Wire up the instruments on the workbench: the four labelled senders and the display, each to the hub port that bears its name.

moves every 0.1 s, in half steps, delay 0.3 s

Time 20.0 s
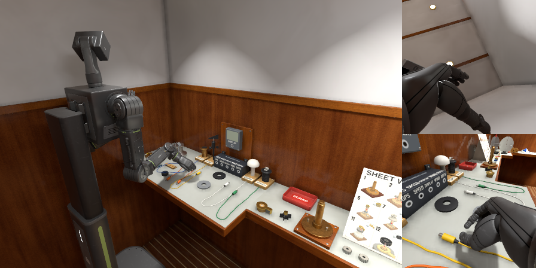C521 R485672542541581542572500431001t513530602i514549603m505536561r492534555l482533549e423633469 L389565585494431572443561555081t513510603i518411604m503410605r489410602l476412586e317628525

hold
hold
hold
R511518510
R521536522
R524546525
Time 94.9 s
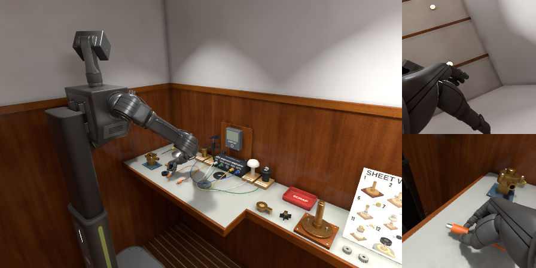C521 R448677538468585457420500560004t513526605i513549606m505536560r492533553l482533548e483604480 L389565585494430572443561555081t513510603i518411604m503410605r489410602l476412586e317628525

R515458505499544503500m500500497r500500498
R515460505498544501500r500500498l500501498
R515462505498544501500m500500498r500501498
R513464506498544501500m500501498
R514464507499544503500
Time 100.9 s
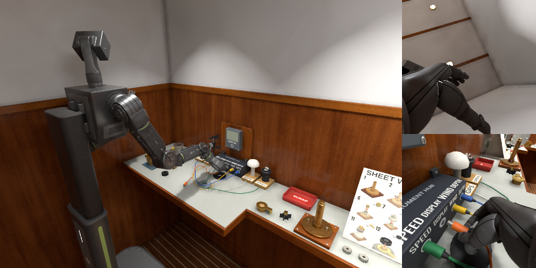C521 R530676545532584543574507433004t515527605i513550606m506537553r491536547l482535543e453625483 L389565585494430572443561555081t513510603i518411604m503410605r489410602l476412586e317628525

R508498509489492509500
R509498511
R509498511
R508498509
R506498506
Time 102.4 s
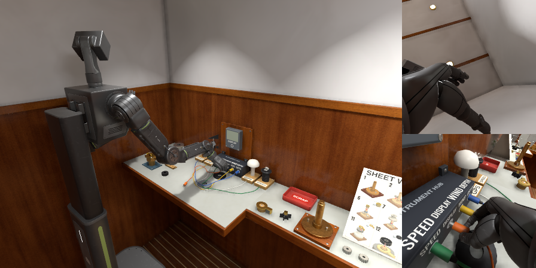C521 R533676547525589539576507436003t514528604i514550606m506537553r491536547l482535543e457622488 L389565585494430572443561555081t513510603i518411604m503410605r489410602l476412586e317628525

R503498508
hold
hold
R502498506
Rt505528487i506470484
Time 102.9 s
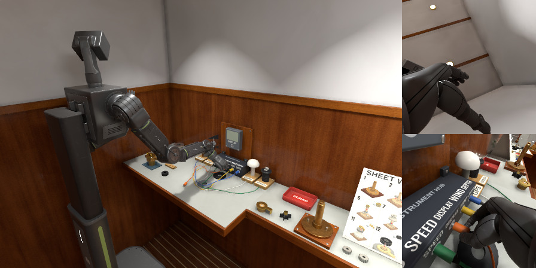C521 R534676548525589539576507436003t513529604i513550606m506537553r491536547l482535543e458621489 L389565585494430572443561555081t513510603i518411604m503410605r489410602l476412586e317628525

R504498509t506532482i508466479
R503498512t506533482
R505498516
R507498514
R508496516
R507496514502498499500
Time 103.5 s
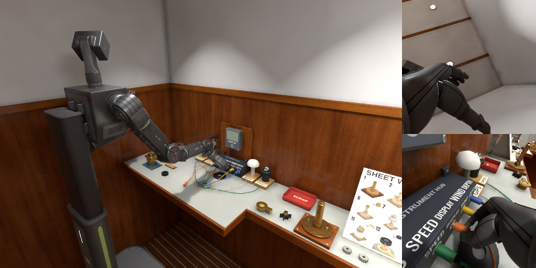C521 R534676548525589539576507435002t513529604i513550606m506537553r491536547l482535543e458621489 L389565584494430572443561555081t513510603i518411604m503410605r489410602l476412586e317628525

hold
hold
hold
hold
R501498504t506529485i507467481
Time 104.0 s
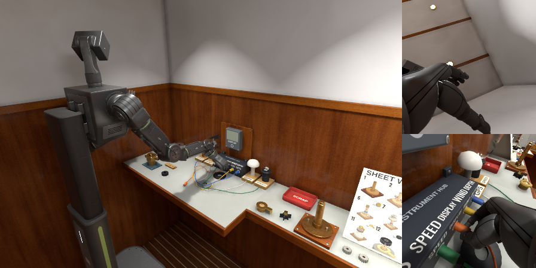C521 R534676549524589539576507436002t512530604i513550606m506537553r491536547l482535543e458620491 L389565584494430572443561555081t513510603i518411604m503410605r489410602l476412586e317628525

R497498499t506522491i506474488
R495498496t505517494i504478491
R494498494t504514495i503482493
R492498495t503511496i503484494
Rt502510497i502486495
Rt501508498i502487496
Rt500508498i502488496
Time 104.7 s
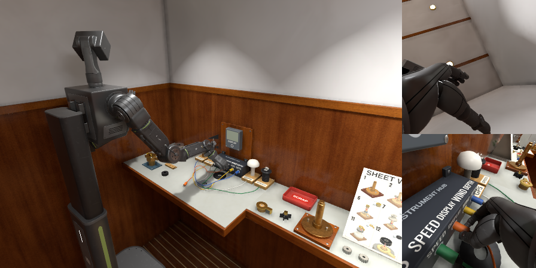C521 R534676549524588540577507436003t514529604i513551606m506537553r491536547l482535543e458621489 L389565585494430572443561555081t513510603i518411604m503410605r489410602l476412586e317628525

Rt500507498i502489497
R496496498t500505498i501492497
Rt500502499i500497499
R498492497t500499500i500501500
R495478492t500499500i500501500
R489464483502498499500t500498500i500501500
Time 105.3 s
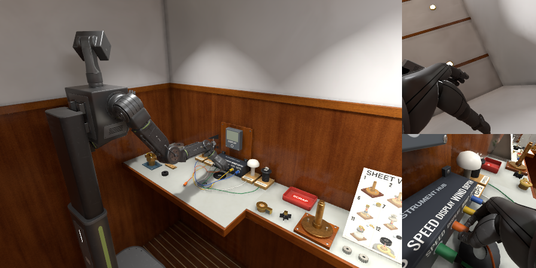C521 R534676549525588540577507436004t515528604i513551606m506537553r491536547l482535543e457621488 L389565585494430572443561555081t513510603i518411604m503410605r489410602l476412586e317628525

R484458479503488501500t500497500i499502500
R480462477503476501500t499493500i499507499m500500502r500498502l500500502
R480468480502464499500t499495500i500506499m500499506r500499503l500499503e500516431
R479476483502458499500t498497500i500504499m500499504r500498505l501498505
R477480484502456499500i500501500l500499503
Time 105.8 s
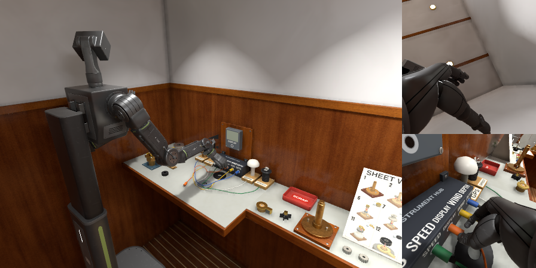C521 R532671547524588541578508438007t515525604i513553606m506537553r491536547l482535543e456623484 L389565585494430572443561555081t513510603i518411604m503410605r489410602l476412586e316628525

R476484485503454501500m500499503r500500502l500500503
R474488486503454501500r500500502
R473490489503454501500i500499500
R473492489502456499500m500500502r500500502l501500501
R475492490502456499500r500500502
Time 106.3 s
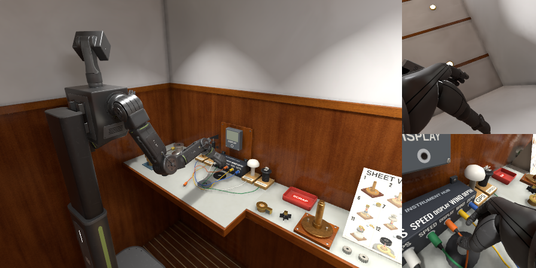C521 R527666543511588547593508463015t513520604i512559605m506536558r491534552l481533548e456626469 L389565585494430572443561555081t513510603i518411604m503410605r489410602l476412586e317628525

R475496490503454501500m500501501
R475496490503454501500
R475498490503456501500m499501501l500499501
R476498492503456501500e538468452
R475498495503454501500
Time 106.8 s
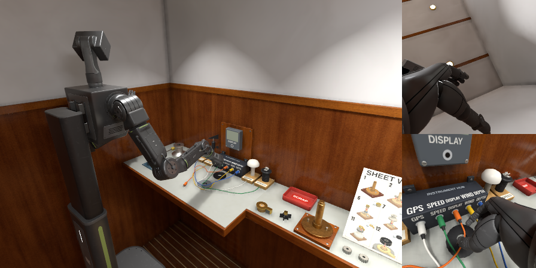C521 R521664541495587549600508497014t513520604i513558605m506536561r491534555l482533549e459624456 L389565585494430572443561555081t513510603i518411604m503410605r489410602l476412586e317628525

R477498494503454501500
R477498494503454501500
R477498494503456501500
R477498494503456501500
R476498492503456501500
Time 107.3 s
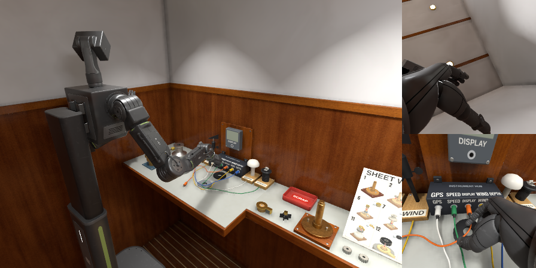C521 R516664540478586546595508530014t513520604i513558605m505536562r491534555l482532550e467617446 L389565585494430572443561555081t513510603i518411604m503410605r489410602l476412586e317628525

R476498492503454501500
R477498494502454499500
R478500495502456499500
R476498496502456499500
R475498495503456501500
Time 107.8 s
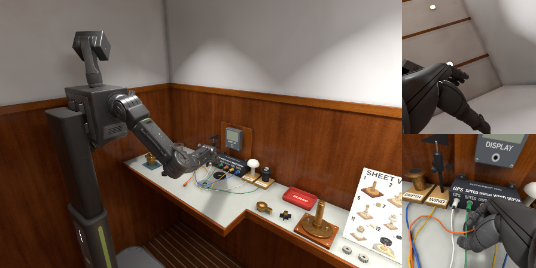C521 R510664538463585536577507563014t513520604i513558605m505536562r491534555l482532550e476608442 L389565585494430572443561555081t513510603i518411604m503410605r489410602l476412586e317628525

R473498496503454501500
R475498495503454501500
R475498498503454501500
R475498498503454501500
R475498498502454499500
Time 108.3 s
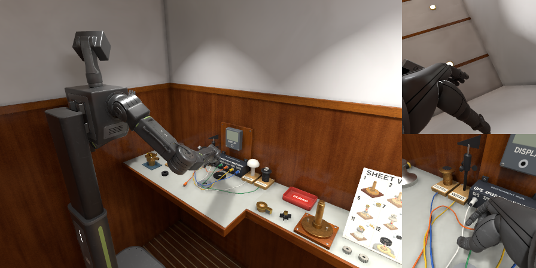C521 R505665537454585525555506583014t513520604i513558605m505536562r491534555l482532550e479606444 L389565585494430572443561555081t513510603i518411604m503410605r489410602l476412586e317628525

R473498496502456499500
R473498496502456499500
R473498496503456501500
R473498496502454499500
R472498497502454499500
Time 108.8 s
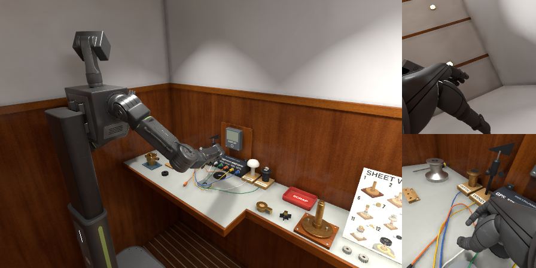C521 R500665536448585509524504597014t513520604i513558605m505536562r491534555l482532550e480607449 L389565585494430572443561555081t513510603i518411604m503410605r489410602l476412586e317628525

R472498497502454499500
R471500495502456499500e514490536
R471498495503456501500e518482536
R472498494502456499500e520480535
R471498495500456500500e518482538
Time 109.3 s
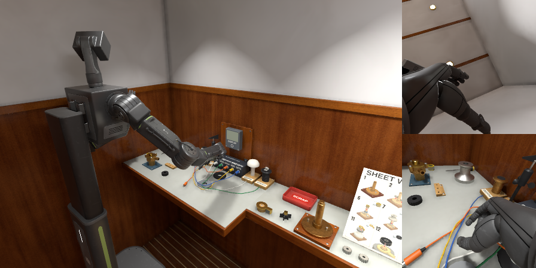C521 R494665535448585491486502599014t513520604i513558605m505536562r491534555l482532550e481607458 L389565585494430572443561555081t513510603i518411604m503410605r489410602l476412586e317628525

R471500495500456500500e515484538
R471502495502456499500e513484539
R470502494503454501500e511484538
R468502495502454499500e513478539
R467504493502454499500e517472541
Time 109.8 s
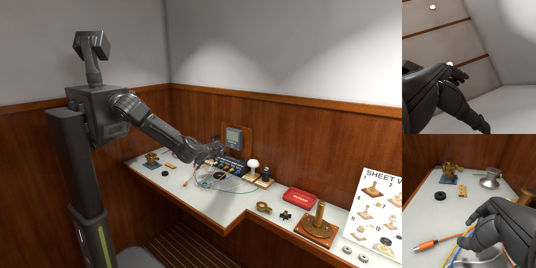C521 R488665533454585475455501589014t513520604i513558605m505536562r491534555l482532550e485603465 L389565585494430572443561555081t513510603i518411604m503410605r489410602l476412586e317628525

R468506492502456499500e518468543
R470510491503456501500e515468545
R470514491503456501500e511472550
R472518490502456499500e506474553
R475522488502456499500e502480554
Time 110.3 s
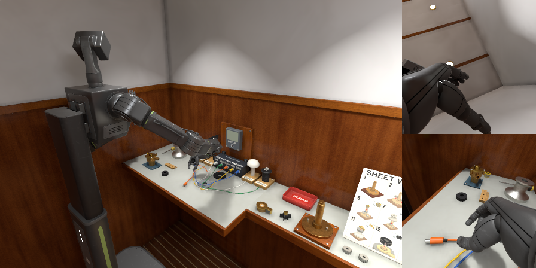C521 R482666531465586463427500569014t513520604i513558605m505536562r491534555l482532550e489597474 L389565585494430572443561555081t513510603i518411604m503410605r489410602l476412586e317628525

R480532484500464500500e493492548
R485540484500472500500e485506539
R490530488
R495516492
hold
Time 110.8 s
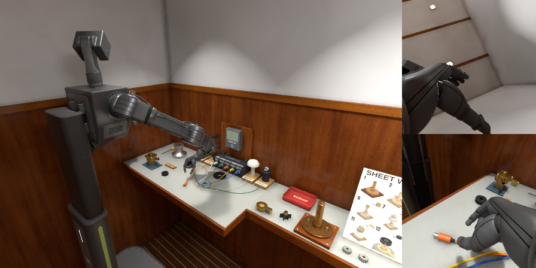C521 R477672529478587455410499543014t513520604i513558605m505536562r491534555l482532550e488594484 L389565585494431572443561555081t513510603i518411604m503410605r489410602l476412586e317628525

hold
hold
R492514484500498500500
R486532468e500504493
R484542465e497506499
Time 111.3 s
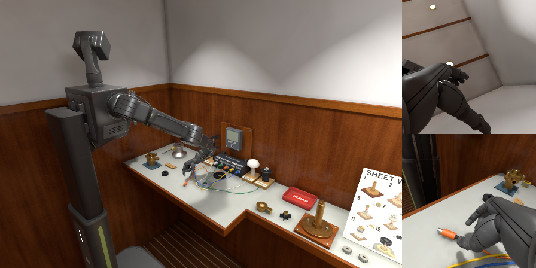C521 R476675527480587454408499539014t513520604i513558605m505536562r491534555l482532550e488595485 L389565585494430572443561555081t513510603i518411604m503410605r489410602l476412586e317628525

R489540472500498500500e494504509
R493532486
R496524493
R497514499
hold
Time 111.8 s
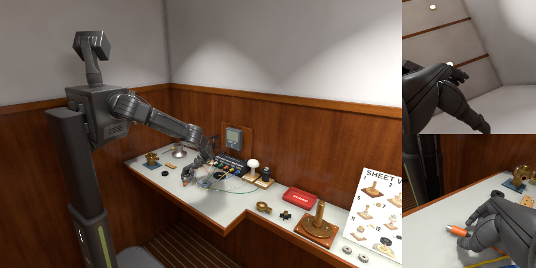C521 R474683522481587454407499537014t513520604i513558605m505536562r491534555l482532550e487596485 L389565585494430572443561555081t513510603i518411604m503410605r489410602l476412586e317628525

hold
hold
Rt498501500
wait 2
Rt497501500e495512492
Rt498503500i500498500
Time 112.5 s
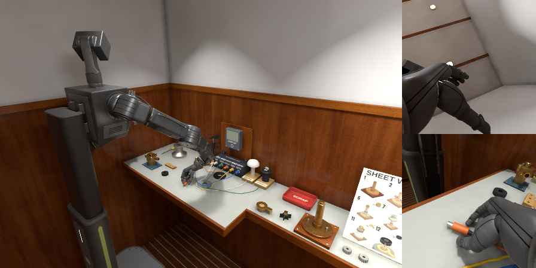C521 R474684522481587454407499537015t514520605i513558605m505536562r491534555l482532550e485597487 L389565585494430572443561555081t513510603i518411604m503410605r489410602l476412586e317628525

R498500497502500499500t498505500i500495500
hold
R498500497t499506500i500495500
R498500497502500499500t498506500i500495500
Rt498506499i500495500
R497498499t498507499i500494500
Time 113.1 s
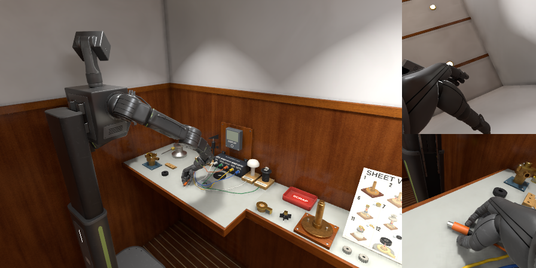C521 R474684522482587454407500537011t514522605i513554605m505536562r491534555l482532550e485598485 L389565585494430572443561555081t513510603i518411604m503410605r489410602l476412586e317628525

R497484499t499505499i501496499
R498470501500504500500t500512496i502489496m500500498r500500498l501501498
R501458502497514502500t502518493i503483492m501500497
R502454503493528504500t502512496i502489496r500500497l501500498
R502454503492538505500t501509497i501491497m500500497l500500498
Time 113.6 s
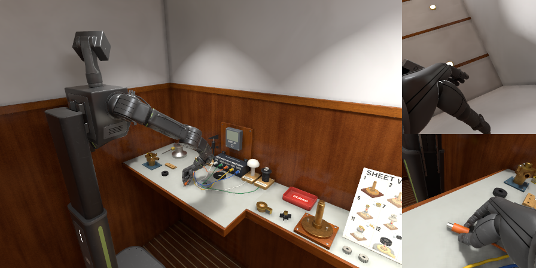C521 R474684522482587455407500537005t513527605i513551606m505536562r491534555l482532550e486598484 L389565585494430572443561555081t513510603i518411604m503410605r489410602l476412586e317628525

R502456506490542507500r500500498
R502460506490544507500m500500497r500500498l500500498
R502462506490544507500r500500498
R502464506490544507500m500500497r500500498l501501498
R502464506490544507500r500500498
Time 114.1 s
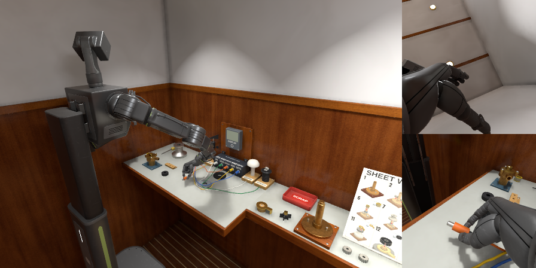C521 R474674523469584456418500557004t513527604i513550606m505537558r491534552l482533547e491593475 L389565585494430572443561555081t513510603i518411604m503410605r489410602l476412586e317628525

R503466508490544507500m500500498r500501498l500501498
R503466508490544507500
R503466508490544507500m500501498r500501498
R503468508490544507500
R503468508490544507500
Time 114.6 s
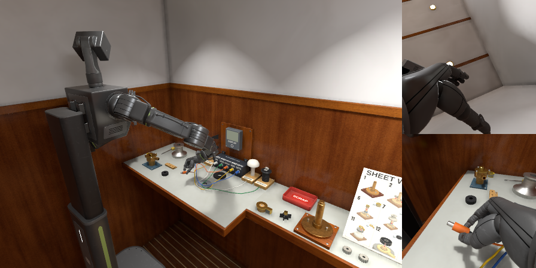C521 R475667525453580462438502579004t513527604i513550606m505537555r492534549l482534544e493590467 L389565585494430572443561555081t513510603i518411604m503410605r489410602l476412586e317628525

R501470509490544507500
R503470508490544507500
R504470507490544507500t503510497r500501499l500501499
R507470507490544507500t503512497i502488496
R507472507490544507500t503514496i503486495
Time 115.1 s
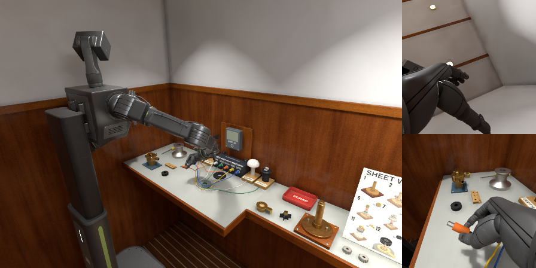C521 R475660527439575474467506594004t513527604i513550606m505538553r492535547l482534544e495586458 L389565585494430572443561555081t513510603i518411604m503410605r489410602l476412586e317628525

R508472509490544507500t502516495i503484494e504472469
R510474508490544507500t502517494i503482493e503470472
R514474507492544505500t502519493i502480491
R514476507492544505500i502480491
R516478506490544507500t504519493
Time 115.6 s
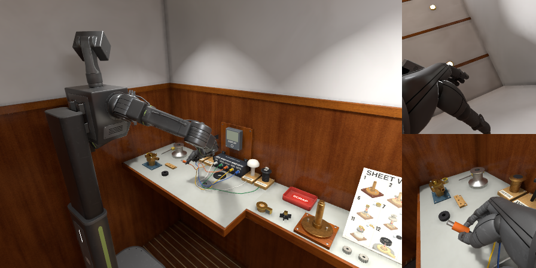C521 R477653530429570490499513599004t514528605i514550606m505538553r492536547l482535543e496581450 L389565585494430572443561555081t513510603i518411604m503410605r489410602l476412586e317628525

R516478506490544507500
R519478507489544505500i503482492
R519480507489544505500
R520482506489544505500
R520484506489544505500
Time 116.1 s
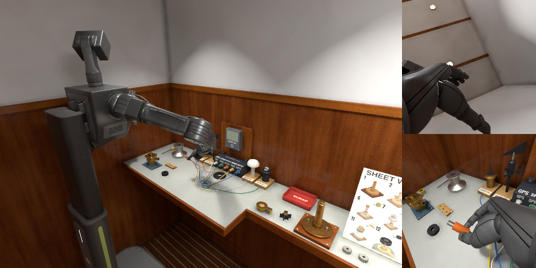C521 R480648532426566509531521593003t514528605i513549605m505538553r492536547l482535543e496575444 L389565585494430572443561555081t513510603i518411604m503410605r489410602l476412586e317628525

R520484506489544505500
R520484506490544507500
R520484506490544507500
R522486505490544507500t501514495i502487495
R522486505490544507500t500509497i501492497
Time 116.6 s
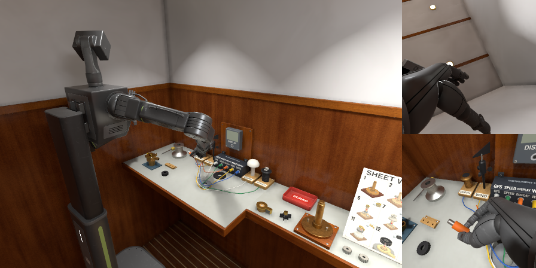C521 R486645534430565530561531573004t515528605i513549605m505538553r492536547l482535543e497568442 L389565585494430572443561555081t513510603i518411604m503410605r489410602l476412586e317628525

R523488506490544507500
R525488505489544505500
R526488507491544504500
R526490507491546504500
R526490507490546507500
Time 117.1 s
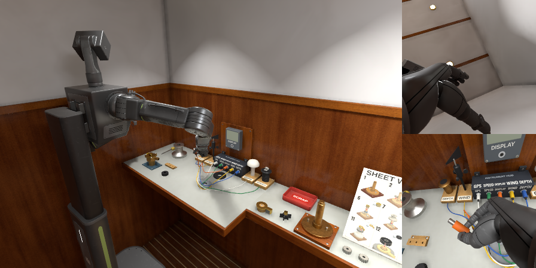C521 R492642536439565546578540548004t515528605i513550605m505538553r492536547l482535543e497565441 L389565585494430572443561555081t513510603i518411604m503410605r489410602l476412586e317628525

R527492509490546507500
R527492509490544507500
R526494507491544504500
R526494507489544505500
R527494509489544505500e509502528
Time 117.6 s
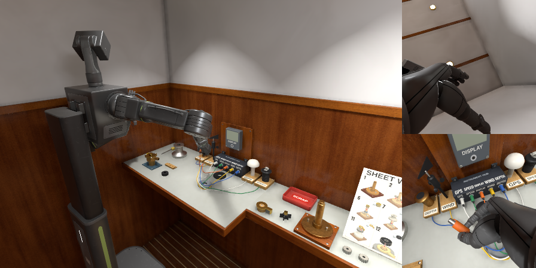C521 R498640538453566558587545519004t515528605i513550605m505538553r492536547l482535543e496567441 L389565585494430572443561555081t513510603i518411604m503410605r489410602l476412586e317628525

R527496509489544505500e509502532
R530496509489544505500e508502535
R528498510489544505500e507508536
R530500509490544507500e507506536
R530500509489544505500e507506541
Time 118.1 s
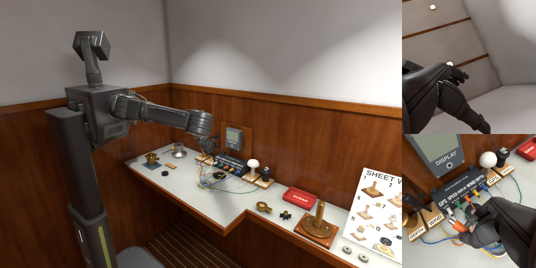C521 R505640540471569566586549487004t515528605i513550605m505538553r492536547l482535543e498568445 L389565585494430572443561555081t513510603i518411604m503410605r489410602l476412586e317628525

R533500510489544505500
R539502513491542504500
R561506520493532504500
R583508529497518502500
R598510537498508501500i502489496
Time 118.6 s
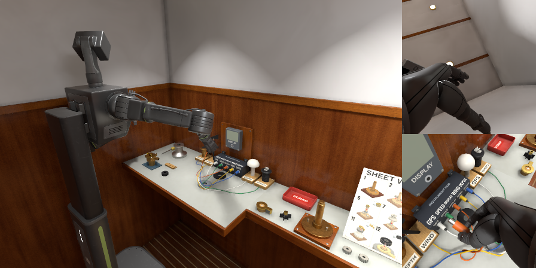C521 R513640542489574566574550456004t515528605i513550605m505538553r492536547l482535543e499570453 L389565585494430572443561555081t513510603i518411604m503410605r489410602l476412586e317628525

R597510539t500511497i502487496
R581508540t500513496i502486495e497506562
R562504536t501516495i503484494
R535502525t501518494i503483493
R515500512t501519493i504481492
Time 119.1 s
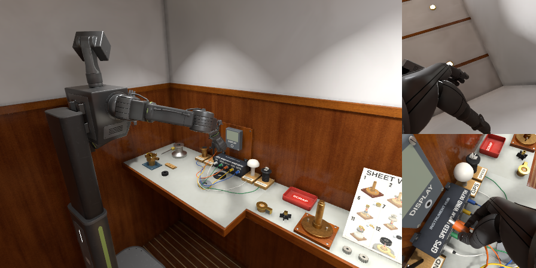C521 R532643549497576565565551443004t515527605i513550605m505538553r492536547l482535543e500572467 L389565585494431572443561555081t513510603i518411604m503410605r489410602l476412586e317628525

Rt501516494i503483493
Rt500510497i502489496
Rt500508498i502491497
hold
R501498502492494505500
